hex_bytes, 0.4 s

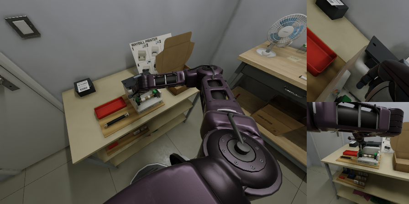R -105 495 425, 0 100 1, -56 0 83, 34, tips 13 8 104, 12 71 106, 5 37 62, -8 34 56, -18 33 50. Camera 628, 0 79 61, 100 0 0

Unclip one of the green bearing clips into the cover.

7FD800931800800800B7480282D8008007C2800800800800800800800800800800
